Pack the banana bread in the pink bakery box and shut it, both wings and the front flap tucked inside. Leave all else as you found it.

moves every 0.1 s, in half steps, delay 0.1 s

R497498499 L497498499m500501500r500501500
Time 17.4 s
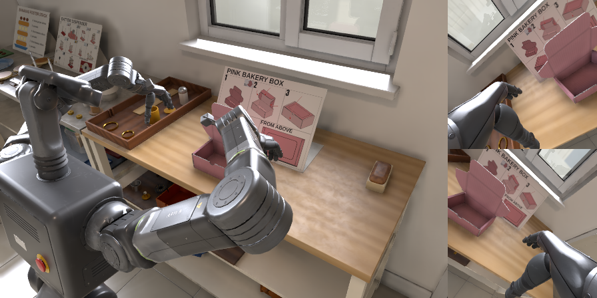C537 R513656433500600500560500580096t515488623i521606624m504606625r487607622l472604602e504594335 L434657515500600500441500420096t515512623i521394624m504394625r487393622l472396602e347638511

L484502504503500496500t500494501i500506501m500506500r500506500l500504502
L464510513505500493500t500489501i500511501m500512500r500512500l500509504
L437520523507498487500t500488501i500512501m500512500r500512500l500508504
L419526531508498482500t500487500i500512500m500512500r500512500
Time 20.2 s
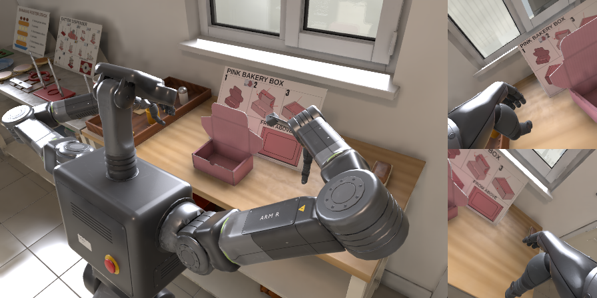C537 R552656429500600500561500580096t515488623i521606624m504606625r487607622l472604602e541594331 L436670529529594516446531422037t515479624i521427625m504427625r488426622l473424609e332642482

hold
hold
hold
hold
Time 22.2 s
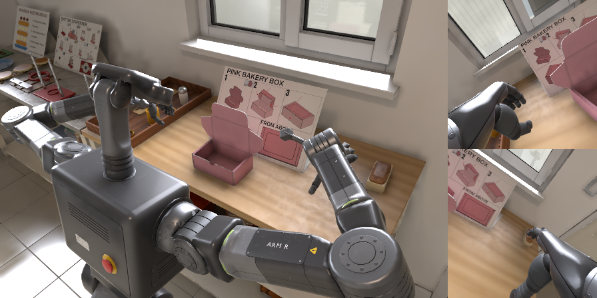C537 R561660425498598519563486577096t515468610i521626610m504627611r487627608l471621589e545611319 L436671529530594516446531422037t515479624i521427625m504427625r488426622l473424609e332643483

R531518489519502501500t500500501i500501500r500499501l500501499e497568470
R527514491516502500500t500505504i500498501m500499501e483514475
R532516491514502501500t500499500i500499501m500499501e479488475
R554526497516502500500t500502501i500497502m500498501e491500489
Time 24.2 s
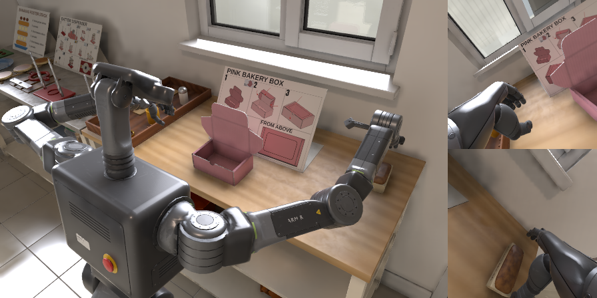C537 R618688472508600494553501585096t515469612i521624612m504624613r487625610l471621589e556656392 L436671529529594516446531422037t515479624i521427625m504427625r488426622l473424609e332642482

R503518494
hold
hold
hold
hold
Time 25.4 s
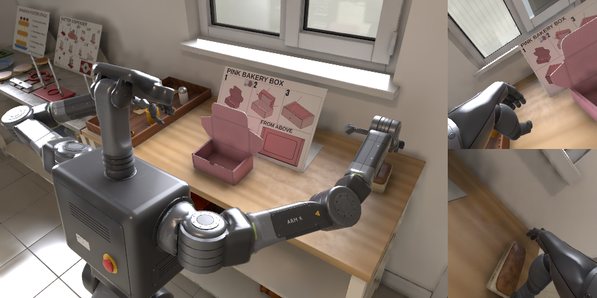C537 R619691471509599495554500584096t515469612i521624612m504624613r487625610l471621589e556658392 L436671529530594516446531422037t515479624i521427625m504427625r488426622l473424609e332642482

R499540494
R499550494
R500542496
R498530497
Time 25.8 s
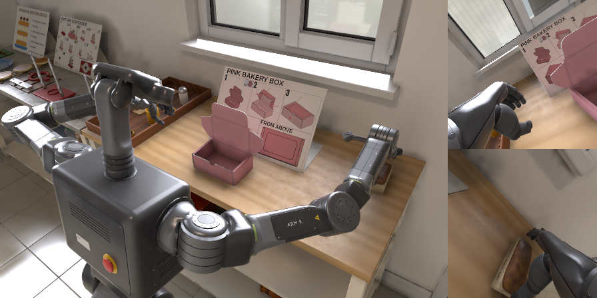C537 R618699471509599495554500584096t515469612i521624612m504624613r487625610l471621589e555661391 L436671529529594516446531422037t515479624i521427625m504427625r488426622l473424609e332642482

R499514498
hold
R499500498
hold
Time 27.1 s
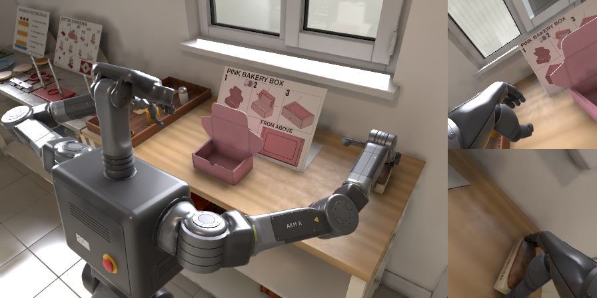C537 R618702471509599495554499584096t515481620i521609623m504608625r487609621l472606601e555663391 L436671529530594516446531422048t514485624i521422625m504422625r488422622l473419609e332642482

Rt500505503
Rt500505502
Ri500499500m500499500r500495500l500498501
Rt500509503i500497501m500498500
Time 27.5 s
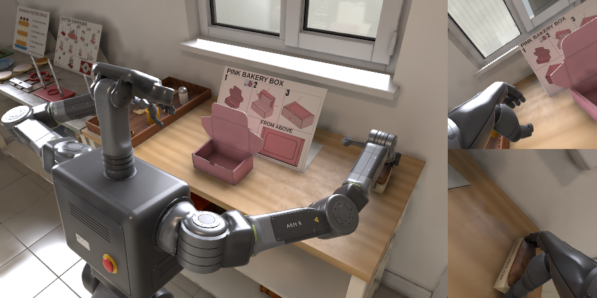C537 R618703471509599495554500584096t515484622i521607623m504606625r487606621l472603603e555663391 L436671529530594516446531422048t514485624i521422625m504422625r488422622l473419609e332642482

Rt500514504i500494502m500497501
Rt500514504m500496501
Rt500512503l500499500
Rt500511503i500493503m500495500r500496501l500498501
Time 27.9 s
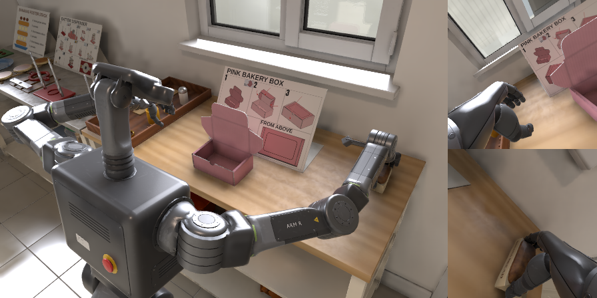C537 R618702471509599495554500584096t515490624i521605624m504605626r487603621l472601604e555663391 L436671529530594516446531422048t514485624i521422625m504422625r488422622l473419609e332642482

Rt500508502i500494502m500496500r500495501l500498501
Rt500505502i500496502
Ri500496501m500497500r500495500l501498501
Rt500504501
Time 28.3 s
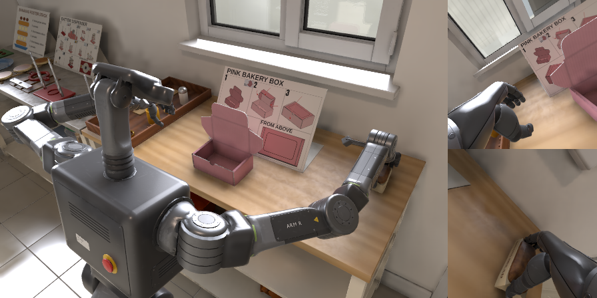C537 R618702471509599495554500584096t515490624i521605625m504603625r487601622l472599605e555663391 L436671529530594516446531422048t514485624i521422625m504422625r488422622l473419609e332642482

Rt500504501i500497501
Ri501500500m500499500l500499501
Rt500506502i501499500m500498500
Rt500511503i500496501m500497500
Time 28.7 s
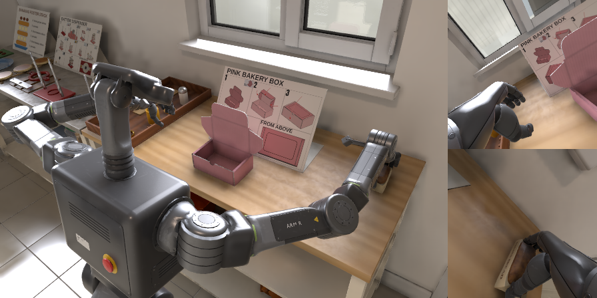C537 R618702471509599495554500584096t515488623i521603625m504602625r487599621l472598606e555663391 L436671529530594516446531422048t514485624i521422625m504422625r488422622l473419609e332643482

R500498496t500513503i500495501
R500486496t500511503i500497501
R498472497t500506501i501499500m500499500
R498452497500498500500t500504501i501500500
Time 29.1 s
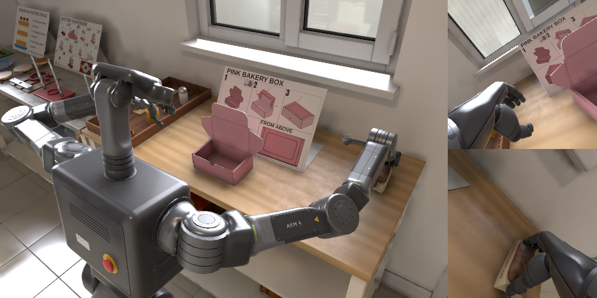C537 R618701471509599495554500584093t515492624i520600626m504601625r487599621l473596607e555663391 L436671529530594516446531422048t514485624i521422625m504422625r488422622l473419609e332643482

R491436496500496500500t500503501i501500500
R463436491500486500500t500503501i500501500r500498500e514488471
R429454485500474500500e516508447
R409476478500464500500t500496499i500505499m500504501r500506500l500507497
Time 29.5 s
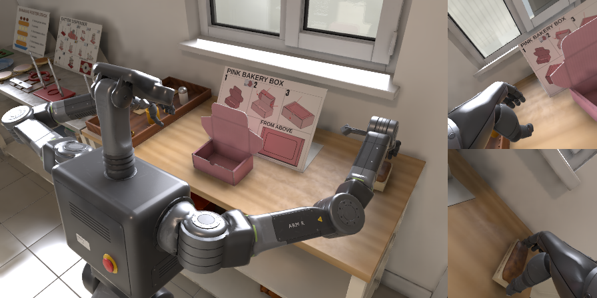C537 R613689470509599495548500588090t515494625i521599626m504600625r487597621l473596607e557660388 L436671529530594516446531422048t514485624i521422625m504422625r488422622l473419609e332643482

R405484478500462500500m500504500r500506500
R438494485498476501500m500503500r500505500
R474498494499490503500r500503500l499503498
hold
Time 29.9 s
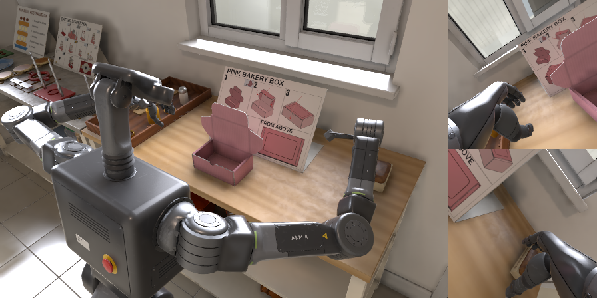C537 R598687466511599497529500596096t515490624i521601626m504604625r487602621l473601604e559664377 L436671529530594516446531422048t514485624i521422625m504422625r488422622l473419609e332642482

hold
hold
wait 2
Rt500499500i500503499m500501500
Rt500498500i500504499r500501500l499504498
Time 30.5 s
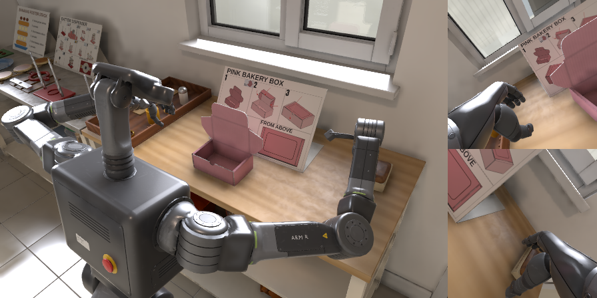C537 R598687467510599497529500596096t515490624i521601626m504604625r487604621l473599605e559664377 L436671529530594516446531422048t514485624i521422625m504422625r488422622l473419609e332642482

Rt500498499m500502500r500502500
Ri500503499m500502500r500502500l499504498
Rl500503498
Rr500501500
hold
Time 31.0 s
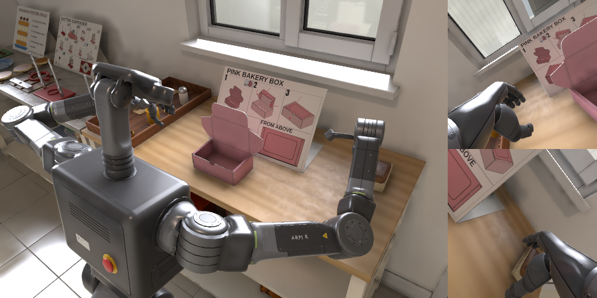C537 R598687467510599497529500596096t515488623i521606624m504606625r487606621l472604603e559664377 L436671529530594516446531422048t514485624i521422625m504422625r488422622l473419609e332642482

hold
R506498499503514501500t500504501i500499500m500499500r500498500l500498501
R512496500508530502500t500506502i500495501m500495500r500494500l500497502
R515496503509536504500i500495501
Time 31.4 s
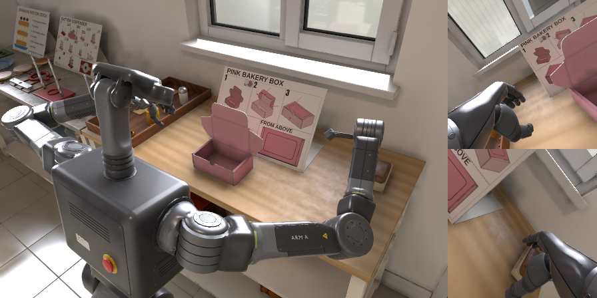C537 R599687467509600498535499594096t515490623i521605624m504606625r487606621l473600604e559664377 L436671529530594516446531422048t514485624i521422625m504422625r488422622l473419609e332642482

R517494502509538504500i500496501m500495500r500496500l499500500
R517494502508540502500t500505501i500497501m500501500r500498500
R516496500510538501500t500501500i500499500m500498500
R514496501510538501500t500502500i500498500m500499500
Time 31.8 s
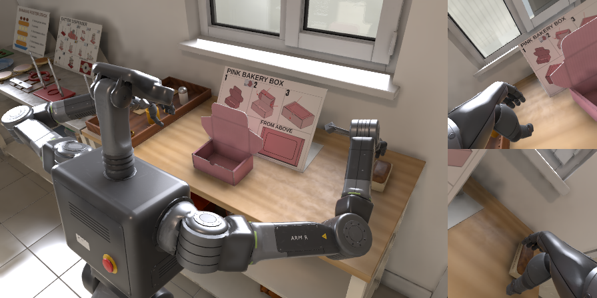C537 R602686468507600502560494580090t515496625i521600626m504601625r487600621l472599605e559665378 L436671529530594516446531422048t514485624i521422625m504422625r488422622l473419609e332642482

R515496503509538504500t500506501i500496501m500497500
R515496503509538504500t500498500i500501500m500499500
R517496502509538504500
R516496500508538502500i500502499
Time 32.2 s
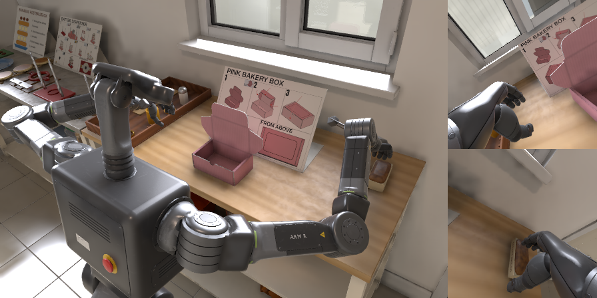C537 R606686469505600508579491560087t515497625i521598626m504599625r487600621l472599605e558666380 L436671529530594516446531422048t514485624i521422625m504422625r488422622l473419609e332642482

R514496501508538502500
R514496504508538502500
R515496503509540504500
R515494503511538503500
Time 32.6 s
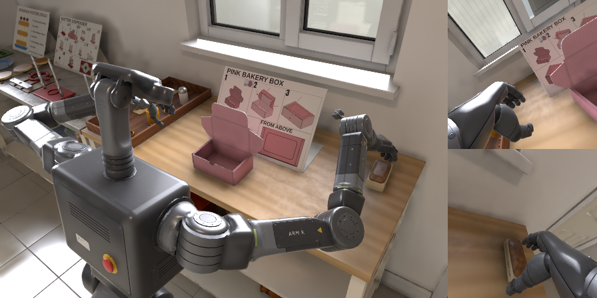C537 R609686470506599512593490535090t515494625i521599625m504599625r487600621l472599605e556666384 L436671529530594516446531422048t514485624i521422625m504422625r488422622l473419609e332642482

R516496500510538501500
R514496501508538502500
R514496501509538504500e492484530
R515494503509538504500e491482533
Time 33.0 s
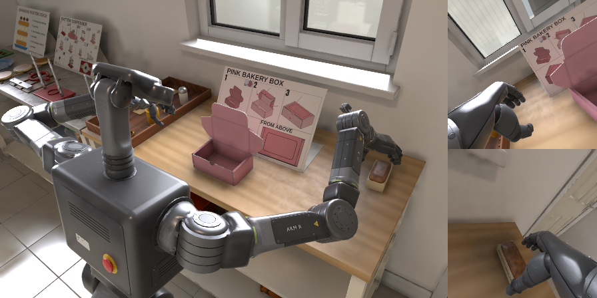C537 R612685471508598517599491507090t515494625i521599625m504599625r487600621l472599605e555666390 L436671529530594516446531422048t515485624i521422625m504422625r488422622l473419609e332642482

R516496500508538502500e490484535
R514498501508538502500
R514494501509538504500
R514494501509538504500
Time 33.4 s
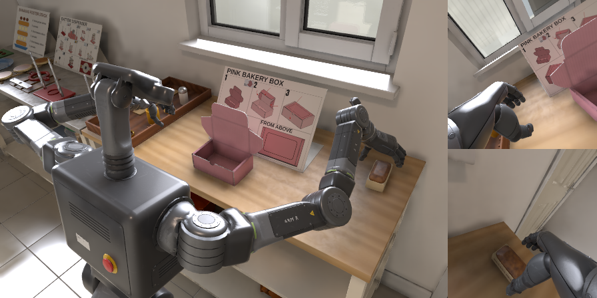C537 R616685471511597521597494478090t515494625i521599625m504599625r487600621l472599605e553662397 L436671529529594516446531422048t514485624i521422625m504422625r488422622l473419609e332643482

R514498501508538502500
R515504503508538502500
R513514502508536502500
R507528500505522501500
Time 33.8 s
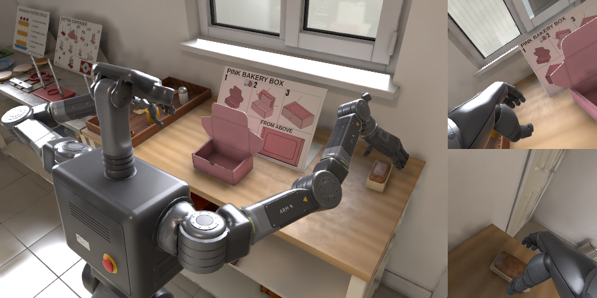C537 R619685472514596524588499452090t515494625i521599625m504599625r487600621l472599605e548657406 L436671529530594516446531422048t514485624i521422625m504422625r488422622l473419609e332642482

R503538498503510501500
R501528497
R501510497
hold
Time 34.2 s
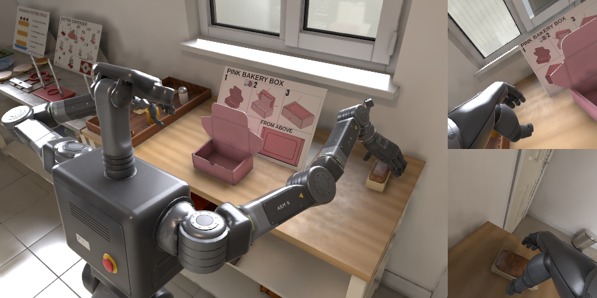C537 R620692473516596525584500446090t515494625i521599625m504599625r487600621l472599605e546656410 L436671529530594516446531422048t514485624i521422625m504422625r488422622l473419609e332643482

hold
R499520498t500504499i500494500m500494500r500494500l500499501
R497542499t500509499i500488500m500489500r500488500l500494503
R497550499t500510499i500488500m500488500r500487500l501492503
R499544498t500511500i500488500m500488500r500487500l501489503
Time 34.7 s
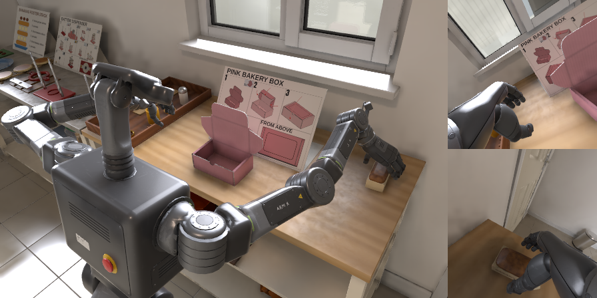C537 R620696473516596524584500446080t515498625i521593625m504594625r487594621l472598606e545658410 L436671529530594516446531422048t514485624i521422625m504422625r488422622l473419609e332642482

R501528497t499513500i500488500m500488500r500488500l500490502
R498514497t499513500i500488500m500488500r500488500l500488501
R499502498t500511500i500488500m500488500r500488500l500487500
R499500498t500510500i500495500m500495500r500495500l500489500
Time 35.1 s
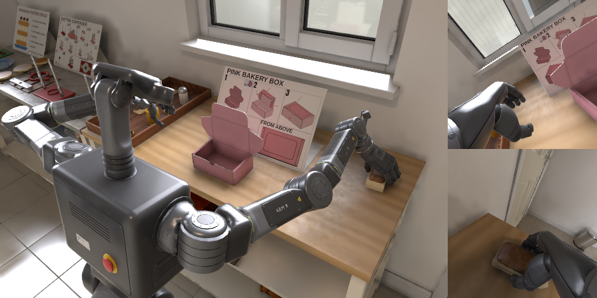C537 R620703473516596524584500446050t515513624i521578625m504579625r487578621l472583609e544661410 L436671529530594516446531422048t515485624i521422625m504422625r488422622l473419609e332642482

Rt500509500i500495500m500495500r500495500l500496500
Rt500502500m500498500r500494500l500495500
Rt500506499i500493499m500496499r500493500l500494500
Rt501512498i500491499m500494499r500493500l500493500
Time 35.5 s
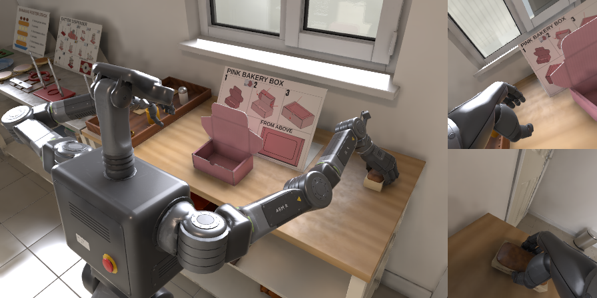C537 R620703473516596524584500446040t515518625i521574626m504573626r487572622l472574609e544661410 L436671529530594516446531422048t514485624i521422625m504422625r488422622l473419609e332642482

hold
Rt500512498i500493499m500495499
Rt500511498i500493498m500495499r500496499l500497500
Rt500511498l500497500
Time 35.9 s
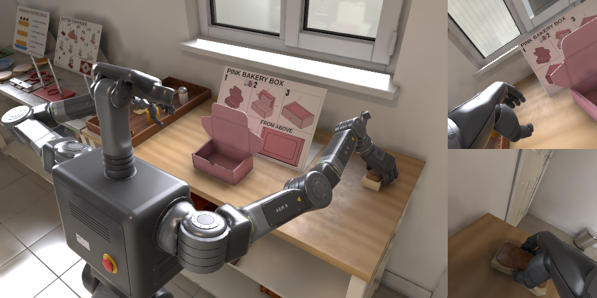C537 R620703473516596524584500446033t516521624i521569625m504569625r487567622l472568609e544661410 L436671529530594516446531422048t515485624i521422625m504422625r488422622l473419609e332642482

Rr500496500
Rt499509499l501498500
Rt499508499i500496500
Rt499507499r501497499l501498500
Rt499506499m500498500
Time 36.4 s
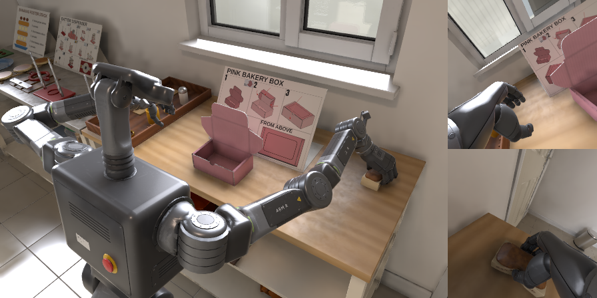C537 R620703473516596524584500446031t516521624i521568625m504567625r487564622l472565610e544661410 L436671529530594516446531422048t515485624i521422625m504422625r488422622l473419609e332642482

R499496498t499505499i500496499r500497499l500498500
R499484498t499504499i500497499
R499468498
R498444497502498499500t499505500
R490432494500496500500
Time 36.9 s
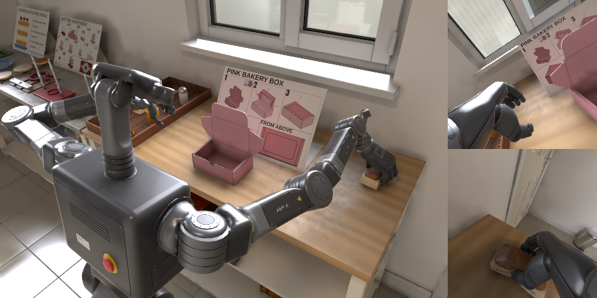C537 R620700473516596524584500446035t516518624i521568625m504568625r487564622l472564610e545660410 L436671529529594516446531422048t514485624i521422625m504422625r488422622l473419609e332643482

R469440490500490500500t499509499
R446460487500486500500e524532449
R430474482500480500500t499508499
R413478481500476500500t499506499i500497500
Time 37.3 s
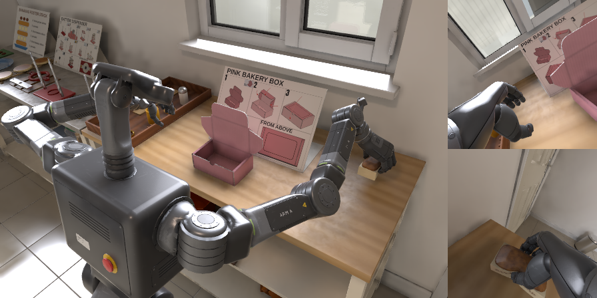C537 R614689472515596526587500451035t516517625i521568625m504567625r487563622l472564610e549663403 L436671529530594516446531422048t514485624i521422625m504422625r488422622l473419609e331642482

R398484478500472500500i500498500
R390484477500470500500
R388484477500468500500
R388482477500468500500e505526460
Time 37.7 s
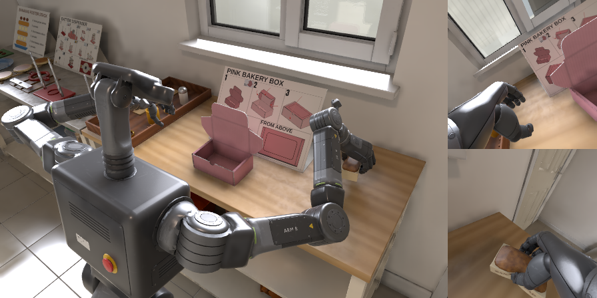C537 R594685468511595528595499469037t516516625i521568626m504567625r487563622l472564610e551673391 L436671529530594516446531422048t515485624i521422625m504422625r488422622l473419609e331642482

R390484477501468502500t499508499i500497499e503518468
R389484478499468503500
R389484478498468501500e501510486
R388482481500468500500t499509499i500496499e515484482
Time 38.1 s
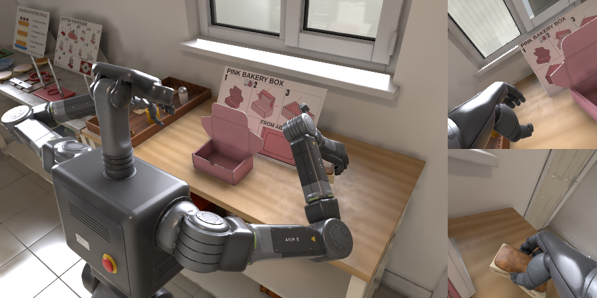C537 R570682464505595530600498491036t516516625i521568625m504567625r487563622l472564610e552678384 L436671529530594516446531422048t515485624i521422625m504422625r488422622l473419609e332642482

R392484484500468500500t499510499e522462483 L503496498496500498500
R391484491498466501500e519460496 L516492500488504491500
R390488501498464501500e509466516 L526492501479506487500
R389490520501460502500t499508499e507460528 L534492503472508484500
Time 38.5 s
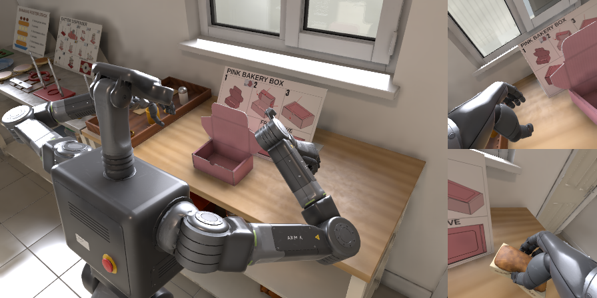C537 R547679461499595531599497514035t516517625i521568625m504567625r487563622l472564610e555672382 L437670529532594512446529421048t515485624i521422625m504422625r488422622l473419609e332643483

R394492535501460502500t499507499e505448536 L534490503471506482500
R398494547500460500500i500497500e501438546 L533488502470506480500
R404496555500460500500e495442551 L533488502473508481500
R406498561500458500500t499506500e484466560 L535490501471508482500
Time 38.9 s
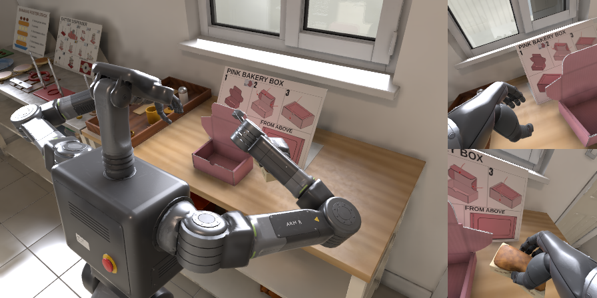C537 R525678467491595529591496541035t516517625i521568625m504567625r487563622l472564610e556663389 L445669529544590491445519419048t515485624i521422625m504422625r488422622l473419609e336644487

R409498563500458500500e472488564 L536490502471506482500
R408498561501460502500i500498499e467498563 L536490502471506482500
R408498561503460501500t499507499r501497500l501499499e461498561 L537492500473508481500
R408498562502460499500e459498561 L542494501474508483500
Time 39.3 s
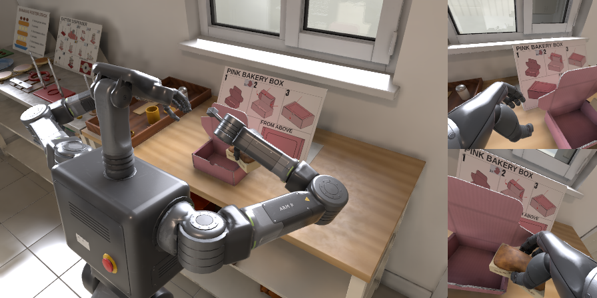C537 R505679480484596524575496566037t516516625i521568626m504567625r487563622l472564610e551658402 L452667529554579471442509419048t515485624i521422625m504422625r488422622l473419609e342647492

R414496556502464499500e460498555 L545496506478504485500
R433498543502470499500l500499500e467498542 L546500508486502492500
R453498531503478501500t499508499i499497500e476498527 L539502508
R478496515t499509499i499496500e487500514 L524500502
